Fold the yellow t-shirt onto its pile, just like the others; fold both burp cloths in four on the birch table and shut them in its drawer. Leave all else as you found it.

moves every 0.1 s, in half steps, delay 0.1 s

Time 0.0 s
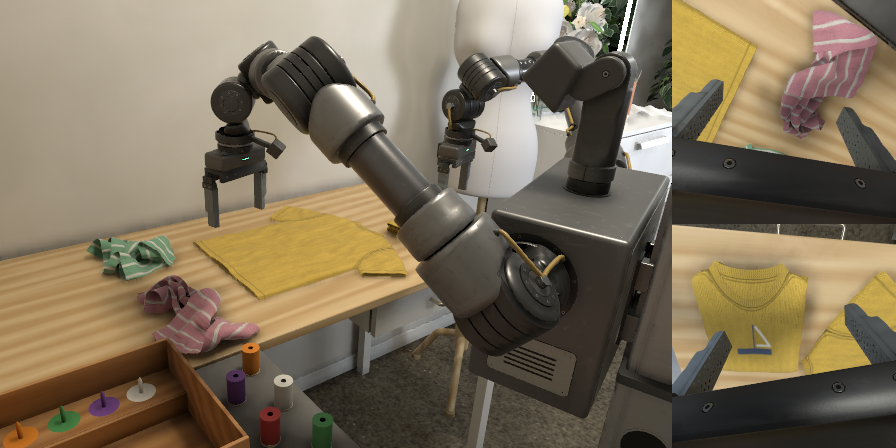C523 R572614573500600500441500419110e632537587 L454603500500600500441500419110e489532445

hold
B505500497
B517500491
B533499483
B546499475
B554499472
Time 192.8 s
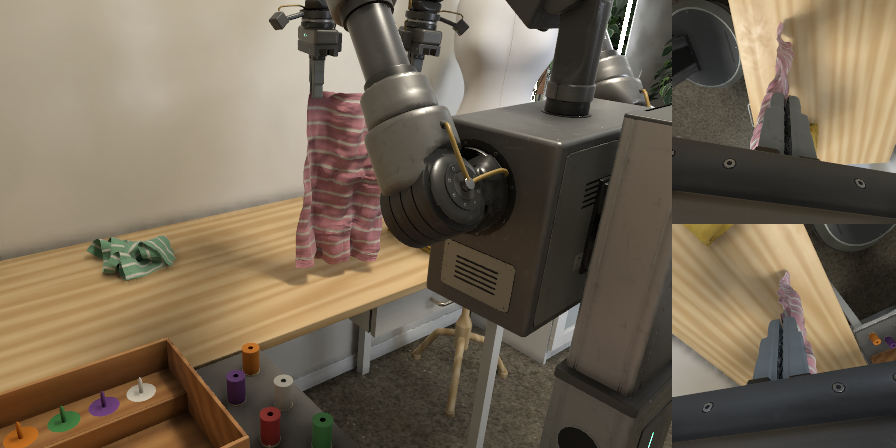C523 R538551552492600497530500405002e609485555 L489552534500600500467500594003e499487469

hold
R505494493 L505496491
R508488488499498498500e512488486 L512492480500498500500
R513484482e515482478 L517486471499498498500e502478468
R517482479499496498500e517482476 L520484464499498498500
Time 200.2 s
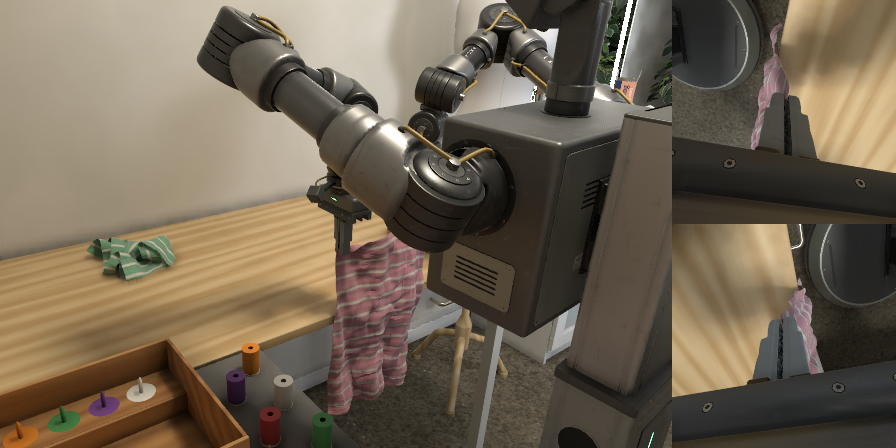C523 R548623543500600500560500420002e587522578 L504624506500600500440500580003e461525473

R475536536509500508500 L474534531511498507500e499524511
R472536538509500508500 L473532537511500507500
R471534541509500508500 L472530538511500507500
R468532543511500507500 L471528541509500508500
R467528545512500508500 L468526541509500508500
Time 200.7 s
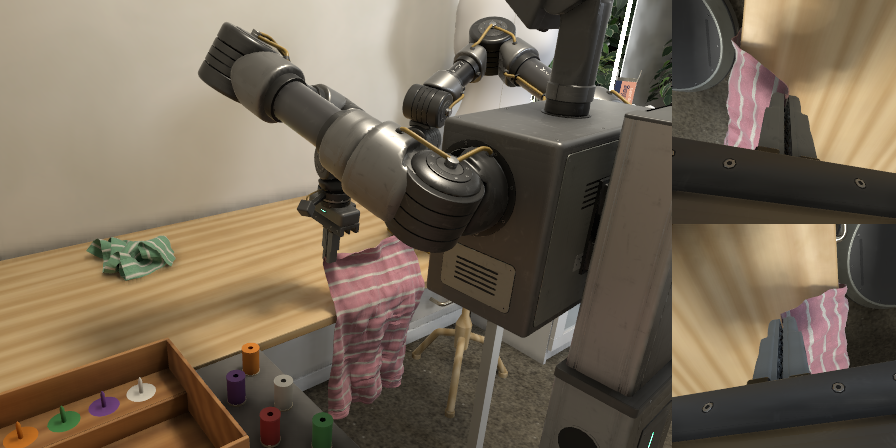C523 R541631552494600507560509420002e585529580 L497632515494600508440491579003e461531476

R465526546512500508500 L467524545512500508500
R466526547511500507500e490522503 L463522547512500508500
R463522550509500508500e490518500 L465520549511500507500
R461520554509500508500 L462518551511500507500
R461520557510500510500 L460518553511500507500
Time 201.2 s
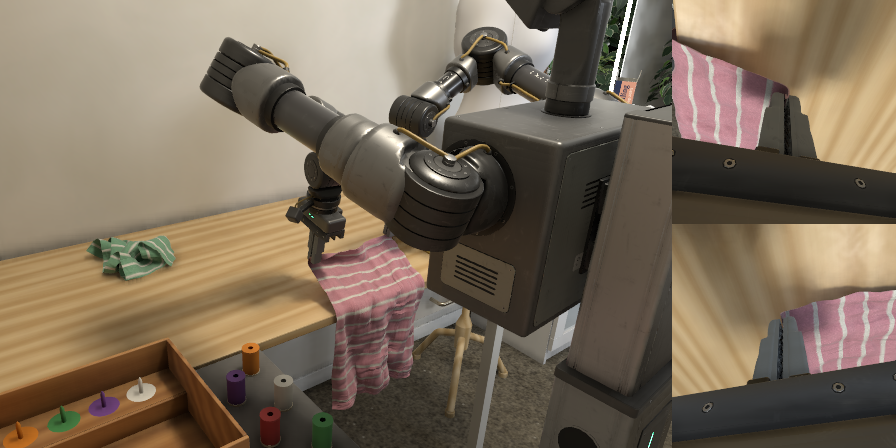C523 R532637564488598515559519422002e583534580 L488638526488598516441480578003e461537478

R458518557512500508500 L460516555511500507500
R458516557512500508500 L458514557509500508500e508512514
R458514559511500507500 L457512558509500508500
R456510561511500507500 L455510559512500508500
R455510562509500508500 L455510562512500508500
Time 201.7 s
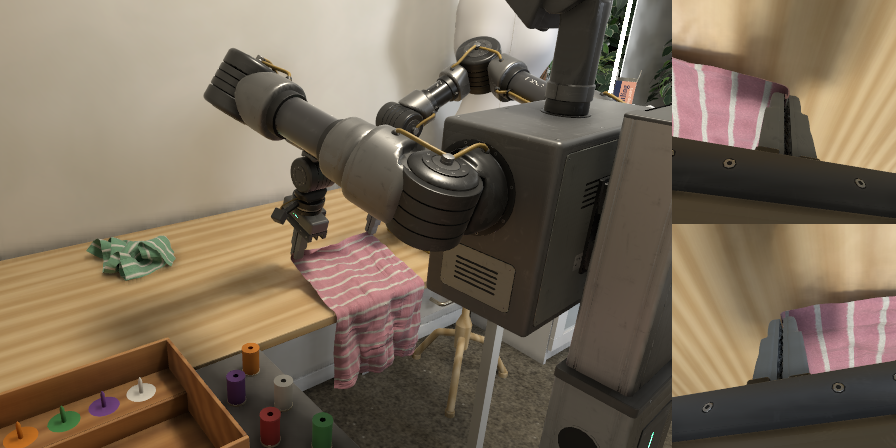C523 R522641578483596524558529424002e580540581 L478641540482596523443471576003e462541481

R453510563509500508500 L455510562511500507500
R453508563511500507500e493534503 L455508562509500505500
R453508563511500507500e490532500 L453506563511500507500
R453508563511500507500e483528495 L453506563509500508500
R452506564509500508500 L454506565509500508500e511534517
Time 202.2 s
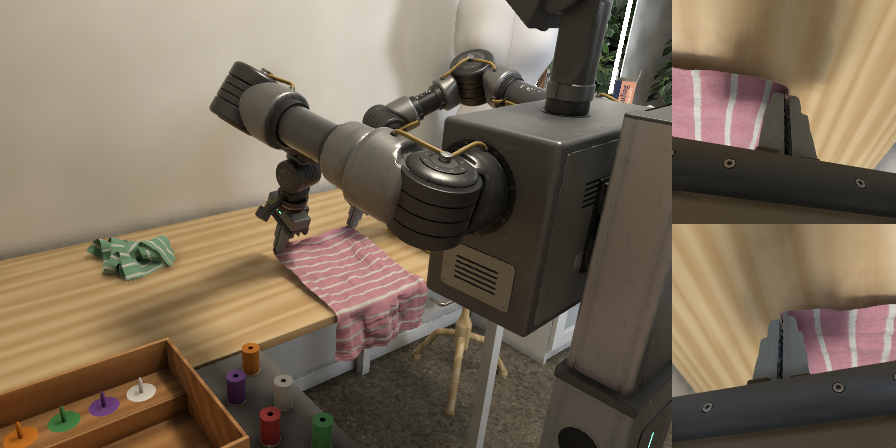C523 R511643592477593530556538426002e578547581 L467643554477592531444462574003e464546485

R452504564509500508500e483530495 L453504563508500507500e511538517
R455504562508500507500e488540497 L454506560509500505500e512534518
R455506562508500507500e481536492 L453506563509500505500
R458504562508500507500e474530487 L456504561509500505500
R458504559508500507500 L459502558507500505500e526534523
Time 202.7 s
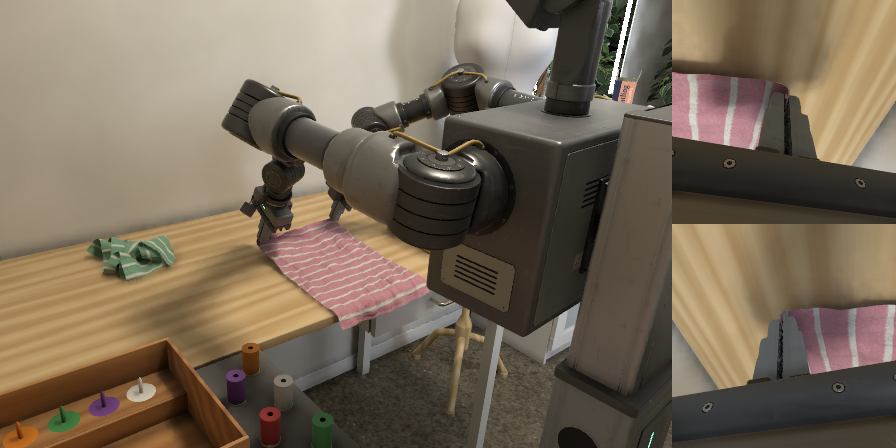C523 R499645607473589536554545429002e573554579 L456645570473589536446455571003e468554490

R460504555508500504500 L458502557507500505500e526542523
R458502554507500505500 L460504555507500505500e531546526
R460502553507500505500e467540475 L462504551507500505500e538540528
R465504549507500505500e469546474 L463506547507500505500
R468504546507500505500 L466502547507500505500
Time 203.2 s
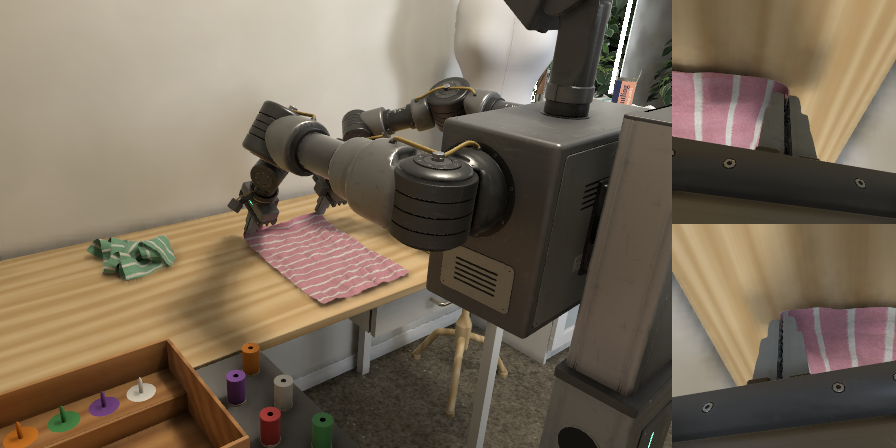C523 R490646620470586540552550431002e565563573 L446646582470586540448450569003e476564496

R471504541505500503500 L471504544505500503500
R480500526 L481502528
L492498512
R498498501
R500500500501500502500
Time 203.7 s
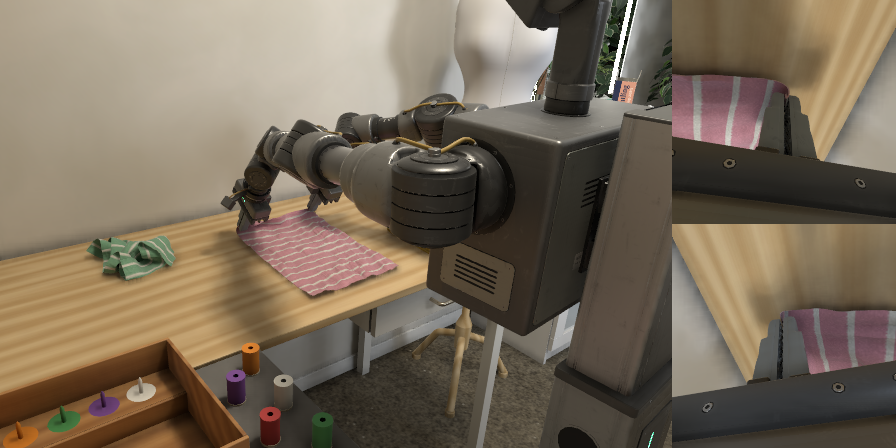C523 R486646626468585542551553432002e559569567 L442646588469585542449447568003e487572502

R500500500
hold
hold
L500498500501500502500
hold
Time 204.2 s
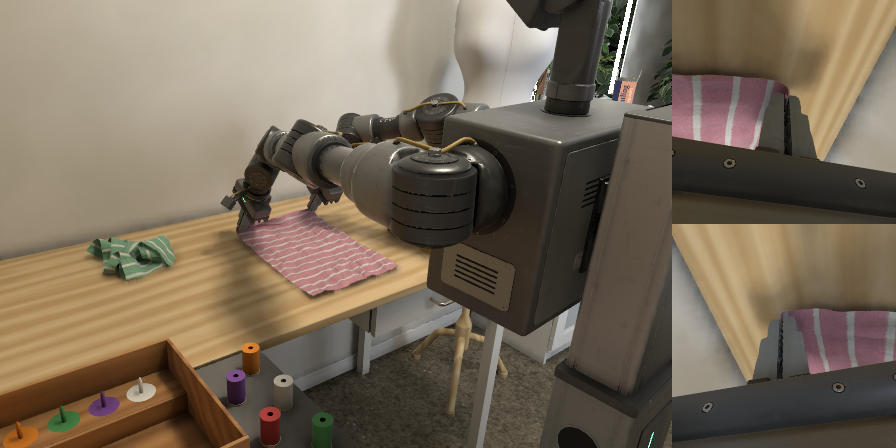C523 R486646626468585542551553432002e560569567 L442646588468585542449447568003e486571502

hold
hold
hold
R502492499 L502494496
R503484495 L502486493
R505478491 L502478490
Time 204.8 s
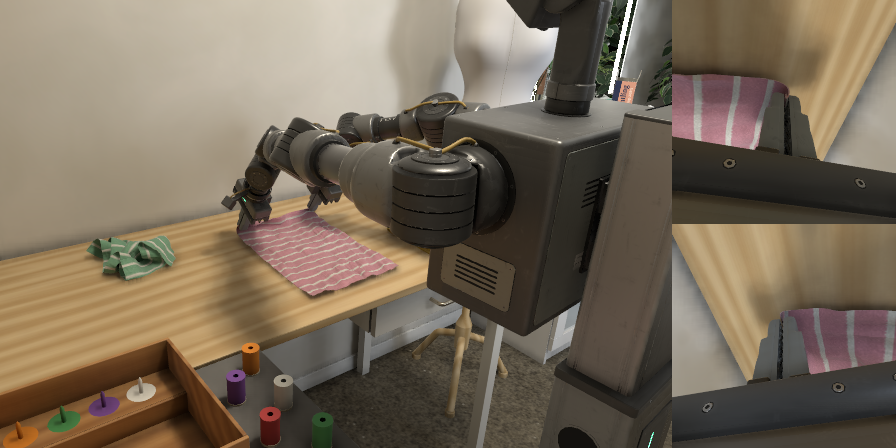C523 R486645626468585542551553432002e561567568 L442645587468585543449447568003e484569501

R507476487 L507474489499500498500
R508470488 L510470487
R510468484499500498500 L510466487
R512462483 L512464483
R512462477 L512460480
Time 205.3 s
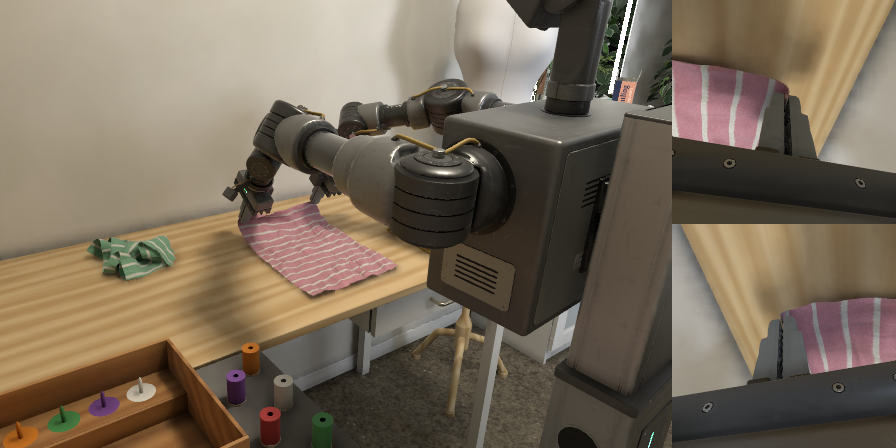C523 R488638622468585542551553432002e565559573 L444638584468585542449447568003e477560497

R517458476 L514458476
R519458472 L517456473
R522456470499500498500 L520458471499500498500
R521456465 L523456468
R524456460e526450510 L524456463
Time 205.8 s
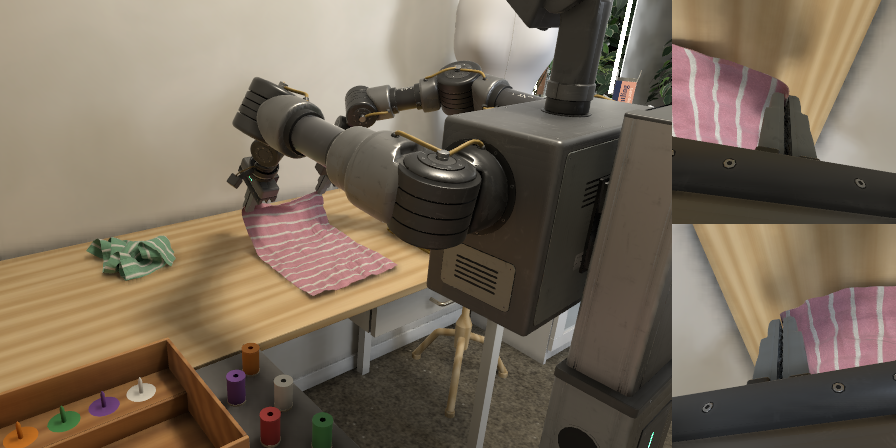C523 R493628615469585542551552432002e572550577 L448628578469585542449448568003e469550490

R527456458499500498500e529452510 L526456459499498498500
R532458454e529456510 L529458456
R532460451e532462511 L529460453
R534466447499500498500e529464507 L531466449499500498500e479458468
R536468443e528464506 L534470447
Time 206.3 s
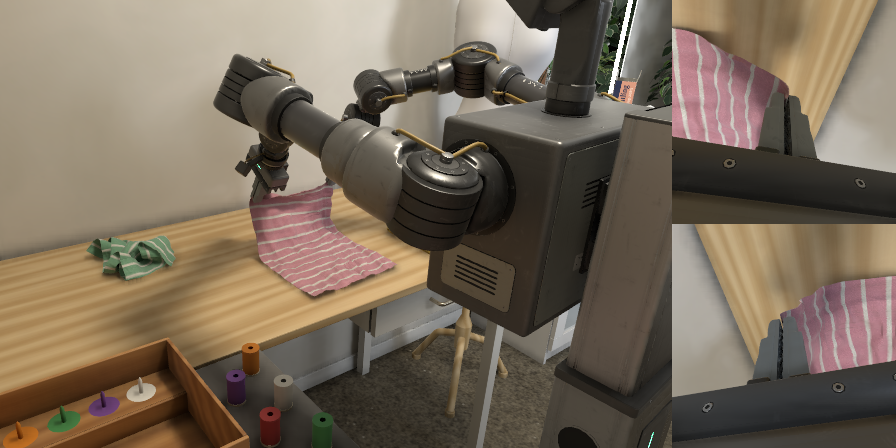C523 R500618604469586541552552432002e579539580 L455618568469586541448448568003e463540482

R538474439 L536476443
R540480438499500498500 L538480442497500500500
R540488438 L539486440
R542494438496498498500 L539492440
R543502435 L539502440497500497500
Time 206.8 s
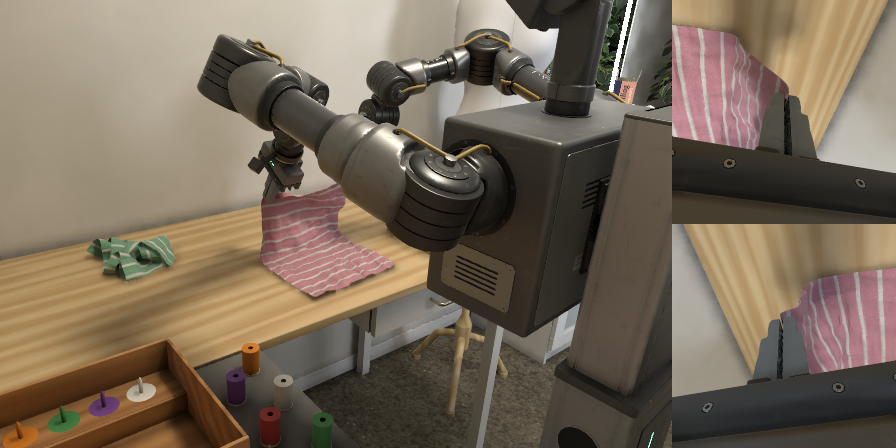C523 R510614590470586540552551431002e584534581 L465614554469586541448449568003e459533475

R541506436e504474492 L539508440e489488480
R540514435e492466483 L541514439e493490485
R541520436499500498500e485476481 L538520439
R541526439e486494488 L537526440
R539532443497500497500 L536532446
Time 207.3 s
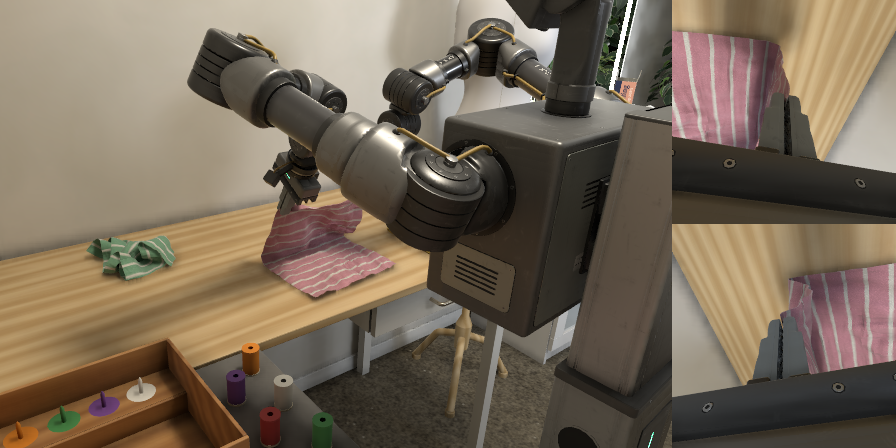C523 R519617575470587540553550431002e583529579 L474617539470587540447450569003e457532472

R536538446e473506486 L536538448497500500500
R533540448e467494478 L532540451496500498500
R531544449e463498476 L531544455
R531544452 L527546458
R527546458499500498500 L526548462
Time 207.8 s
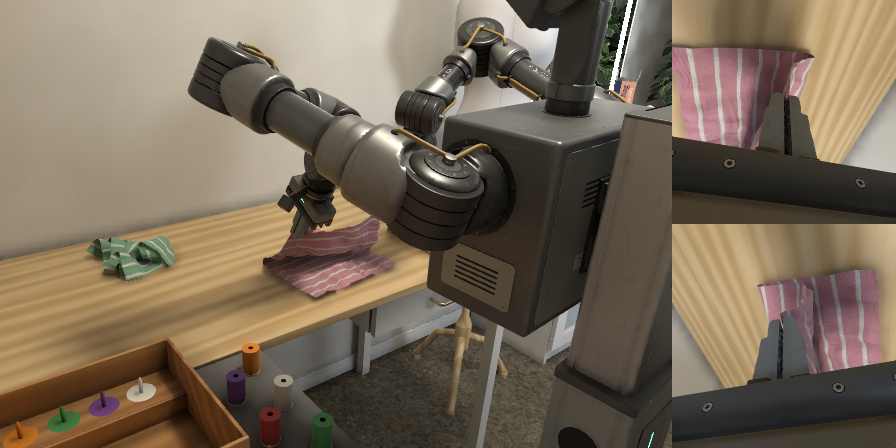C523 R528627562471587539553549431002e576529574 L482627528471587539447452569003e457536474

R525548464 L524546466499498498500e512516521
R521548468499500498500 L522546470e520504525
R519546469 L519544472e520508525
R519542472 L516544475
R517540476 L514542476
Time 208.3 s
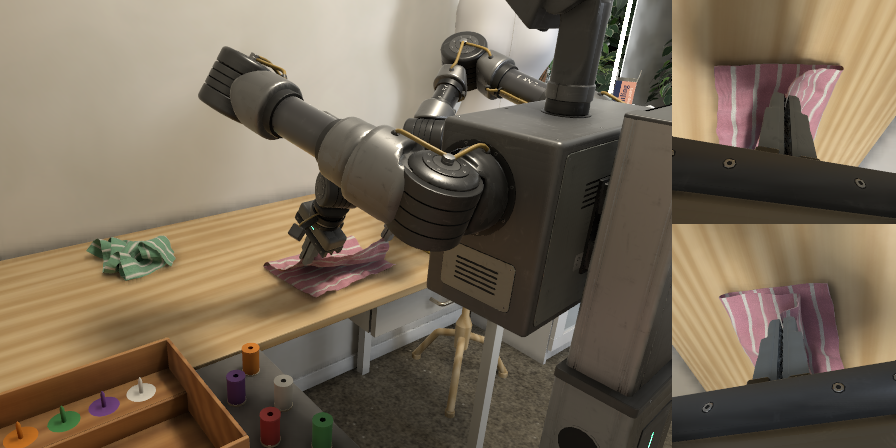C523 R533638555471588538554548430002e568538571 L487638521471588538446452569003e460540479

R512538480 L511538481499500498500
R512536483499500498500 L510536484
R509532485 L510530487
R508528488 L508528488
R507524489 L505524491
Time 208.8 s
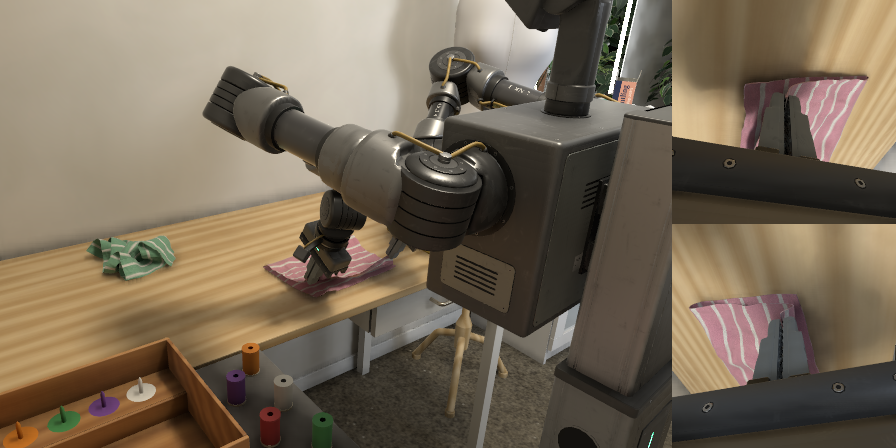C523 R535646551472588538554547430002e564545569 L489646517472588538445453569003e461548482

R507520492 L504520492
L503512495
hold
hold
R500502500
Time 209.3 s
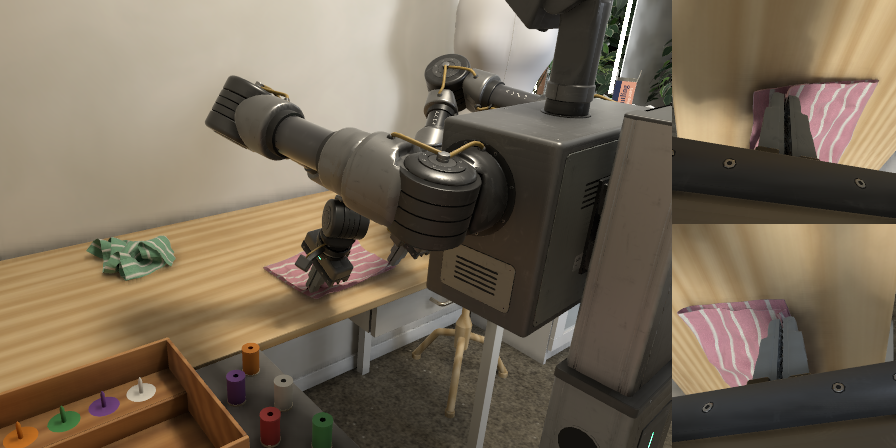C523 R536649550472588538554547430002e562548569 L490649516472588538445453569003e461550483

hold
R497496503 L497494503
R495482507 L495482507
R490468513500498500500 L492468512
R487458518e522454508 L490456516
R483452524e527450512 L487450518500498500500
